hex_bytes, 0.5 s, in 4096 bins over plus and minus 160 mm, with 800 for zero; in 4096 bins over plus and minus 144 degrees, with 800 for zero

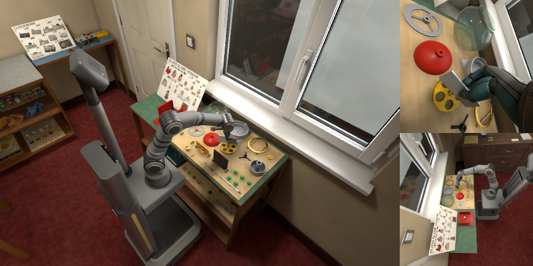R 165 1016 891, 9 97 -24, 23 21 95, 0, tips 13 35 104, 20 47 105, 5 48 105. Base. Camera 1920, 0 74 68, 100 0 0

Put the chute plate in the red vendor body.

AF6A6165E7C97AF66BFFF8087FD80C8008008007FA7F07FF800800800
